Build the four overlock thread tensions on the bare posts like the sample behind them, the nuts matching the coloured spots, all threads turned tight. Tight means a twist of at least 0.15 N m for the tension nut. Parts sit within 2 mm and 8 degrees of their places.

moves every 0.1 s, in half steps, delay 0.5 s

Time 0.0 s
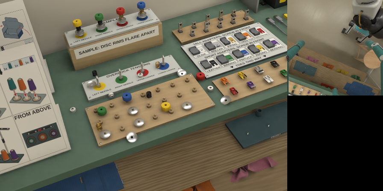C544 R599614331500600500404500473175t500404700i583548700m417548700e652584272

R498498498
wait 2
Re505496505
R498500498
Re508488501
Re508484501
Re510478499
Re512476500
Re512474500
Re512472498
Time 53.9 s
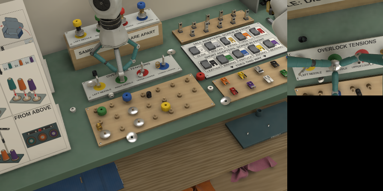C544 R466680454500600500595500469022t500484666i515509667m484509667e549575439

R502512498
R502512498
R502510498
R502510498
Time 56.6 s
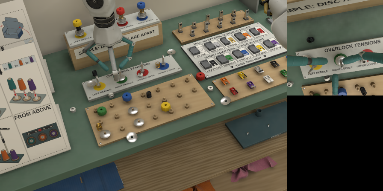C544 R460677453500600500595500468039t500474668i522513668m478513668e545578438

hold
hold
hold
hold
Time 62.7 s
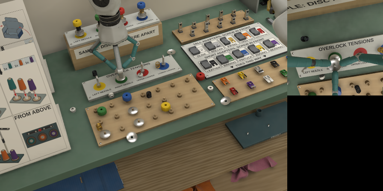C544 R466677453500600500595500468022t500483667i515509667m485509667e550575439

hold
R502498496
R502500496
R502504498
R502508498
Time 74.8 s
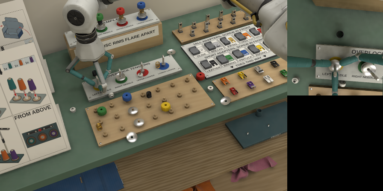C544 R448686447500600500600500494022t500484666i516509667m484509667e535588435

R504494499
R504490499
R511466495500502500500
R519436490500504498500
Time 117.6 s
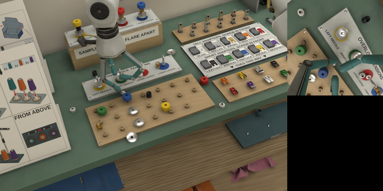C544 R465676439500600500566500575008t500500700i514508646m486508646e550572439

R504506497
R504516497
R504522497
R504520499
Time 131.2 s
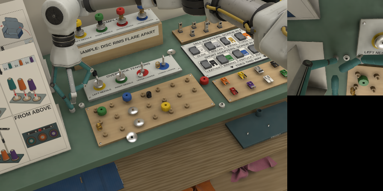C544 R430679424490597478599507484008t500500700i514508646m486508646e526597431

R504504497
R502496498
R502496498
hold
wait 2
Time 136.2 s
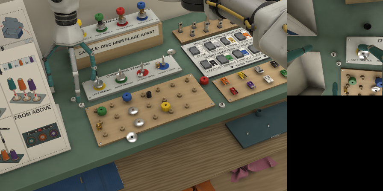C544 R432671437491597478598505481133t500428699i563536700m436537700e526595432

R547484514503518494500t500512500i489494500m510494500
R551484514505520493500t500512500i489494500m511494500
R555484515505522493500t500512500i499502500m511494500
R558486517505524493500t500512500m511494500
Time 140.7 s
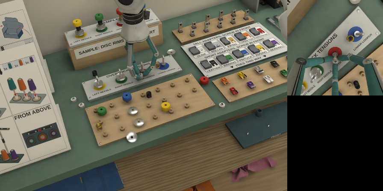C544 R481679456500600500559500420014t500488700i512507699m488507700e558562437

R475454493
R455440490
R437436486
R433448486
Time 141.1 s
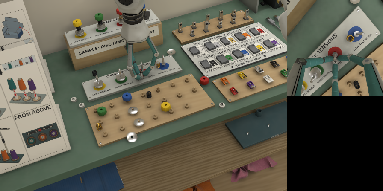C544 R481679456500600500560500420014t500488699i512507699m488507699e558562437

R437466486
R459482491
R479492493
R494494497
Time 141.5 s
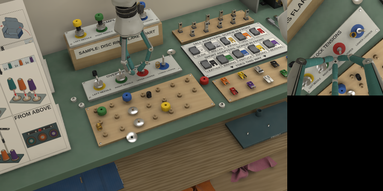C544 R476672456500600500560500420014t500488699i512507699m488507699e557561437

hold
hold
hold
R502500498
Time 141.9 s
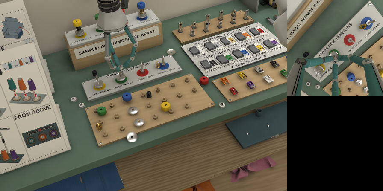C544 R466667454500600500560500420014t500488699i512507699m488507699e551565437

R502502498
R500506498
R502510498
R502512498
R504512499
R504508499
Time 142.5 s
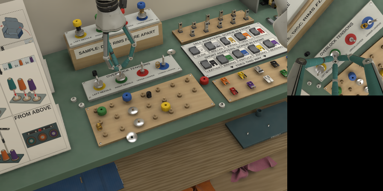C544 R465667454500600500560500420014t500488699i512507699m488507699e550566437

hold
R502500500
hold
R500498500
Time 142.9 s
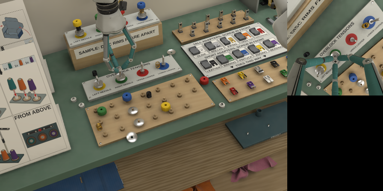C544 R465669454500600500560500420014t500488699i512507699m488507699e550567437

R501496496
hold
R503496494
R504500497
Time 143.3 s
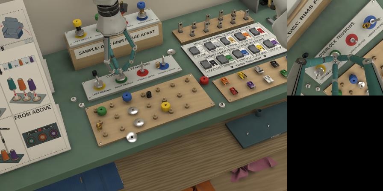C544 R465670454500600500560500420014t500488699i512507699m488507699e550567438

R504502499
R502506498
R502508498
R502512498
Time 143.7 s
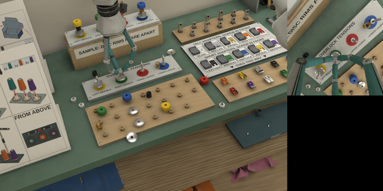C544 R465670454500600500560500420014t500488699i512507699m488507699e549567438

R502512498
R502512498
R502512498
R502512498
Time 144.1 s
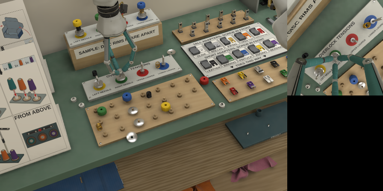C544 R465671454500600500560500420014t500488699i512507699m488507699e549567438

R502508498
hold
hold
Ri498500499m502499499
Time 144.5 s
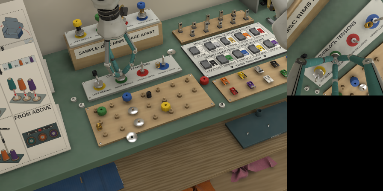C544 R465673454500600500560500420014t500488699i512507699m488507699e549568438

Rt500501500i499500500m501500500
Rt500499500i501500500m499500500
Rt500498500i502501500m498501500
Rt500497500i502501500
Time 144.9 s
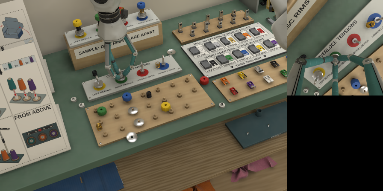C544 R465675454500600500560500420013t500488699i512507699m488507699e548569438

Rt500497500i503502500m497502500
Rt500494500i505503500m495503500
hold
Rt500496500i501500500
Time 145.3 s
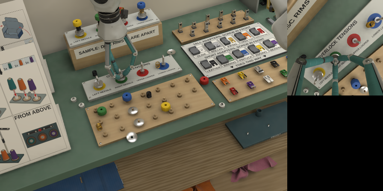C544 R465675454500600500560500420014t500488699i512507699m488507699e548569438

Rm500500501
R502494498t500500501
R502490498
R500478498i500500501
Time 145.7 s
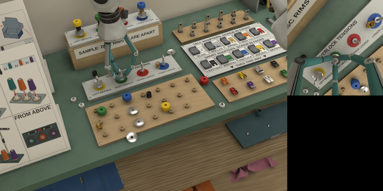C544 R465675454500600500560500420021t500484699i516509699m485509699e548569438

R497450494502498500500
R483432488502492500500
R459436475500482500500
R434456463500472500500
R417480455500466500500
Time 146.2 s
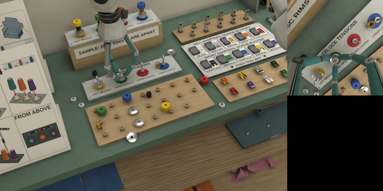C544 R465675454500600500560500420026t500481700i517509699m483510700e548569438

R410496450500462500500
R410510450500462500500
R410524450500462500500e409616468
R413536453500464500500
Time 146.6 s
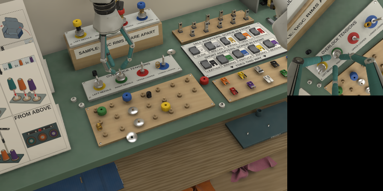C544 R462666452500600500563501422026t500481700i517509700m483510700e548568437

R419544454502466500500
R432550461502470500500
R449550469502478500500
R472532482
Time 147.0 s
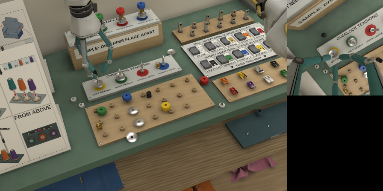C544 R447665445500600500578500438026t500481700i517509700m483510700e537584436

R491514491502494502500
hold
hold
hold
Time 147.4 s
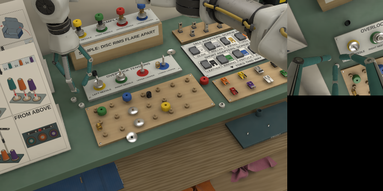C544 R432672437500600500589499455026t500481700i517509700m483510700e522599429

hold
R502498498
R502500498
R502504498
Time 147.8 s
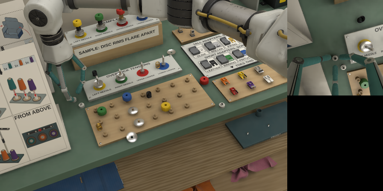C544 R429677435500600500592500460026t500481700i517509700m483510700e519602427

R502508498
R504510499
R504512499
R504512499
R502510498
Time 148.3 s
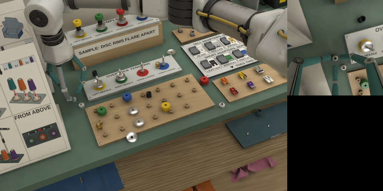C544 R428677435500600500592500460026t500481700i517509700m483510700e519602427

R502506498
R502504496
R502502496
R502502498
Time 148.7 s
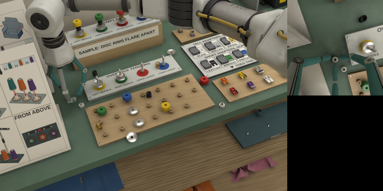C544 R429679435500600500592500460026t500481700i517509700m483510700e519603427

R502504498
R502496498
hold
Ri500501500
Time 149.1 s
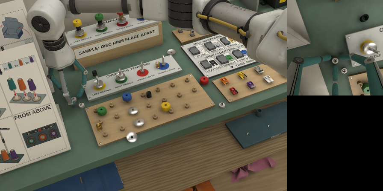C544 R429681435500600500592500460026t500481700i517509700m483510700e519603426

hold
Rm499499500
hold
R504498499
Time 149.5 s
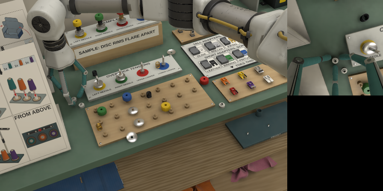C544 R429681435500600500592500460025t500481700i517509700m483510700e519603426

R504500499m500501500
R504502499
R502504498
Rt500499499i500499500
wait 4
Rt500504500i496497500m504498500
hold
Rm504498500
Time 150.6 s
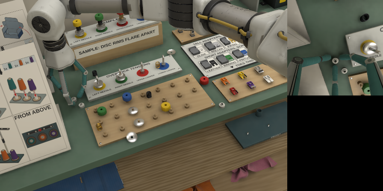C544 R428681435500600500592500460026t500480699i517510699m483509699e518603426

Rt500504500i496498500m504498500
hold
Rt500504500i496498500m504498500
Rt500499500i500500501m500501500
Rt500501499i497498499m503498499
R504498499t500502499
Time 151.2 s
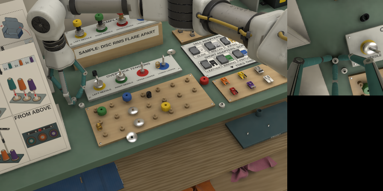C544 R428681435500600500592500460019t500484699i514508699m486508699e518604426

R504492499
R513474506
R534446516
R559424532m503499499
R581416545
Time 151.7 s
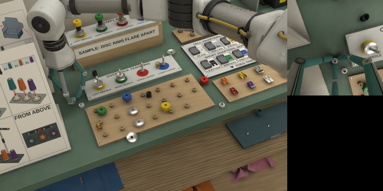C544 R428681435500600500592500460015t500486699i511507699m488507699e518604426

R587430549
R581454546
R562478534
hold
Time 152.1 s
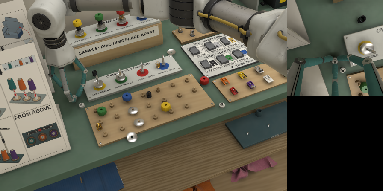C544 R430678436500600500592500460014t500487699i511506699m488506699e520601428

R515496506
hold
hold
hold
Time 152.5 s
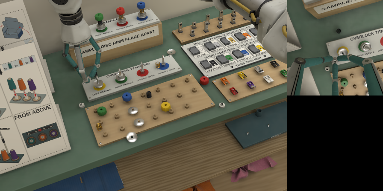C544 R443667444499600501592501460014t500487699i511506699m488507699e533588435

R504498499
R504502497
R504508499
R504510499i497499499
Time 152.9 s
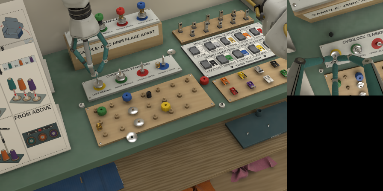C544 R448666447500600500592500460014t500487699i511506699m488507699e537583436

R504512499
R504512499
R504510497
hold
R504500499
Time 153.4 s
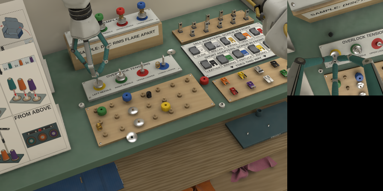C544 R448667447500600500592500460014t500487699i511506699m488507699e537583436

R502498500
hold
R500498498
R501496496
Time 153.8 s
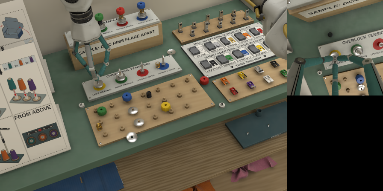C544 R448670447500600500592500460014t500487699i511507699m488507699e537583436

R503496494
R504498497
R504502499
R504506499
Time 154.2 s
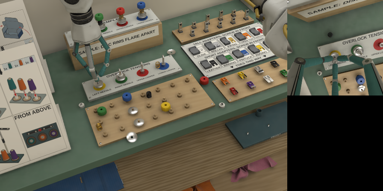C544 R448670447500600500592500460014t500487699i511507699m488507699e537584436

R502508498
R502510498
R502510498
R504512499
